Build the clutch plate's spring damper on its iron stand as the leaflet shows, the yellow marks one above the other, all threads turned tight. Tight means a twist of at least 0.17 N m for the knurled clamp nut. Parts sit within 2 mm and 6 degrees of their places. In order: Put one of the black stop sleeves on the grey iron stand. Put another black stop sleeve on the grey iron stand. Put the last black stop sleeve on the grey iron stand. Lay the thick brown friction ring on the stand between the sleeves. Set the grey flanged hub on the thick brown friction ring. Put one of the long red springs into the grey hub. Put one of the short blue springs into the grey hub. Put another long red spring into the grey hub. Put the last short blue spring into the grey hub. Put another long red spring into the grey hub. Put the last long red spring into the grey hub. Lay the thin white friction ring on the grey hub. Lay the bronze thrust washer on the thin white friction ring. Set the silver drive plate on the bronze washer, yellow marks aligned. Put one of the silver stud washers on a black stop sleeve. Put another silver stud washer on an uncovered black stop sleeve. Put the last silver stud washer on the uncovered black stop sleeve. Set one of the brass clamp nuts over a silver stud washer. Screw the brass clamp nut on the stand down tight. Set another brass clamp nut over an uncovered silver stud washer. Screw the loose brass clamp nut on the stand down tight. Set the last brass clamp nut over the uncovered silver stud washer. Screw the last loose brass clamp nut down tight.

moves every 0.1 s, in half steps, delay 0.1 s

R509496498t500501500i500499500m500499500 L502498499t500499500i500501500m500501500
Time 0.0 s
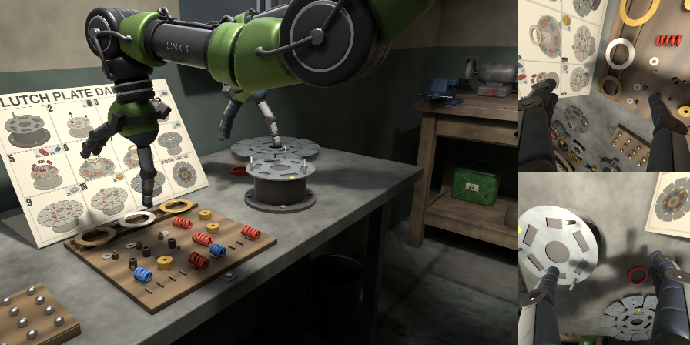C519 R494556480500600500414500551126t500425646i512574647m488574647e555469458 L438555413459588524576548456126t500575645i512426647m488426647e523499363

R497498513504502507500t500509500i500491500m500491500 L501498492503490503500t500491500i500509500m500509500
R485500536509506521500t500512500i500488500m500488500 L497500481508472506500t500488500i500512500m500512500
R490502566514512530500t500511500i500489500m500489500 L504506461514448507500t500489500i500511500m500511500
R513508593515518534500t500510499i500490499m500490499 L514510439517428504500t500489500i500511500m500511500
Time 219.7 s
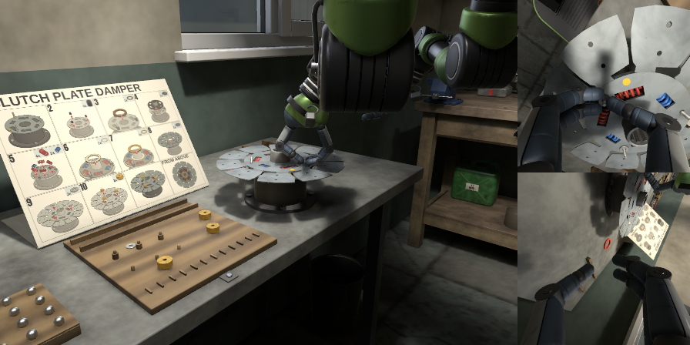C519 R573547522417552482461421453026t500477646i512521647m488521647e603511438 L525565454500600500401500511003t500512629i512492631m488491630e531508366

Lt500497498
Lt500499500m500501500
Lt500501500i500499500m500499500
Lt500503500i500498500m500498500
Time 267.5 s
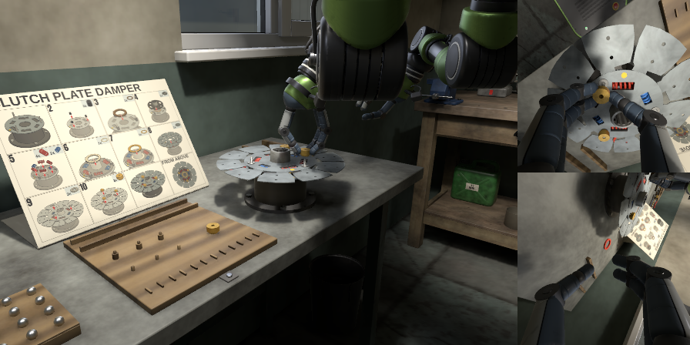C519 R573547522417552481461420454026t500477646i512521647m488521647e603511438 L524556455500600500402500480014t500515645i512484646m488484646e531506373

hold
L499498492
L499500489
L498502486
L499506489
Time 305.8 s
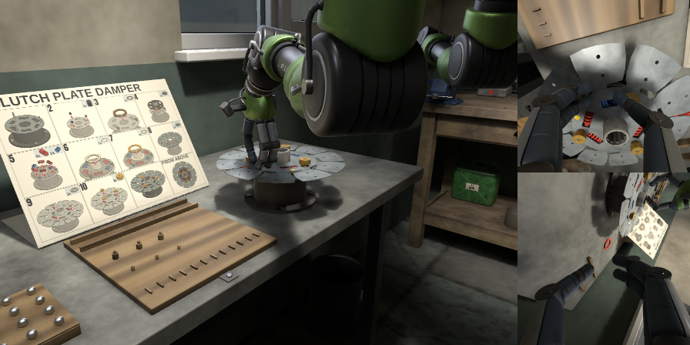C519 R574547522416552482461420454026t500477646i512521647m488521647e603511439 L498560450500600500450500587028t500521645i512476646m488477646e525511350

L496502569t500516503
L504502559500494500500
L506500546501468498500t500521504
L511500532500438500500t500520503
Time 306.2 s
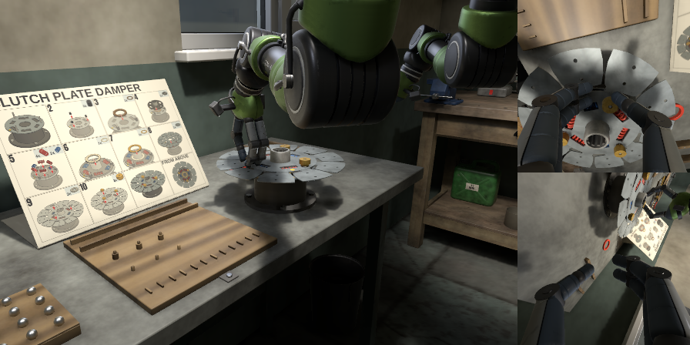C519 R572547521417552481461421453026t500477646i512521647m488521647e602511438 L494561458500600501448500585034t500527646i512476646m488477646e522510358

L505500507499412502500t500498499
L501496496502400501500t500490498
L497496490502396501500t500489498
L496496492502400501500t500493499
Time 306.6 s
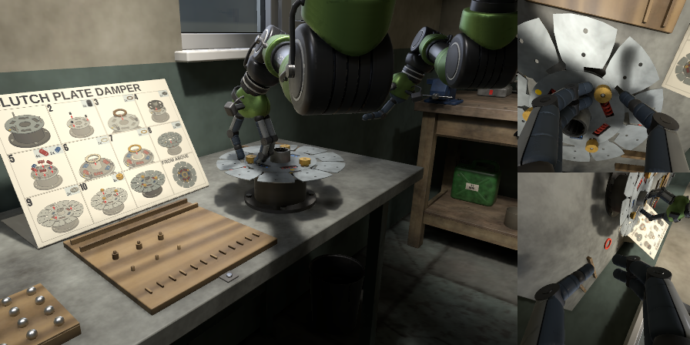C519 R574548522416552481461420454026t500477646i512521647m488521647e603511439 L496561461500600500416501554036t500530646i512476646m488477646e523509365

L497498498502426501500
hold
hold
hold
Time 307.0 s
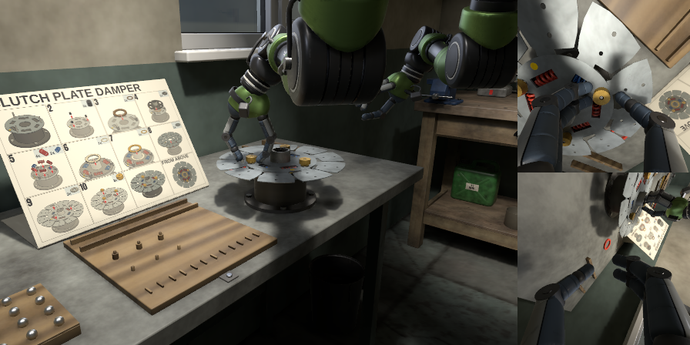C519 R573547522417552481461420454026t500477646i512521647m488521647e603511438 L495561460500600501402500518031t500525645i512476646m488477646e523507371

L501498496
hold
hold
Lt500496500i500503500m500503500
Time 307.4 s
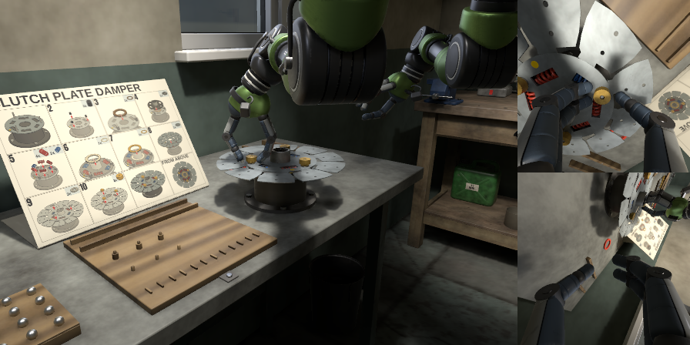C519 R573547522417552481461420454026t500477646i512521647m488521647e603511438 L495561460500600501402500518031t500525645i512476646m488477646e523507371

Lt500495500i500504500m500504500
hold
Lt500495500i500504500m500504500
Lt500495500i500504500m500504500
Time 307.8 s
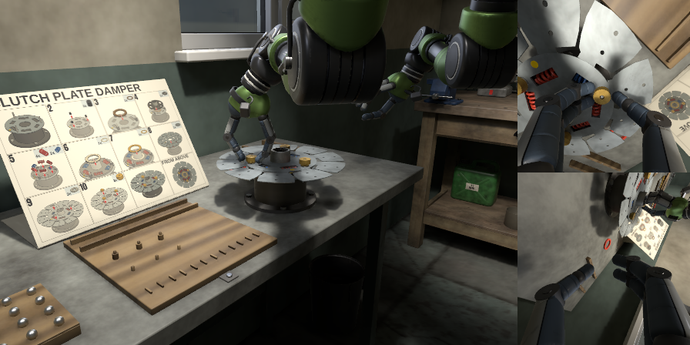C519 R573547522417552481461420454026t500477646i512521647m488521647e603511438 L495561461500600500402500518023t500520645i512480646m488480646e523507371

Lm500504500
Lt500501500i500504500m500504500
Lt500496499i500502500m500502500
Lt500487495i500508497m500508497
Lt500479490i500514494m500514494
L500498497500502500500t500477489i500517493m500516493
L502498497500520500500m500517493
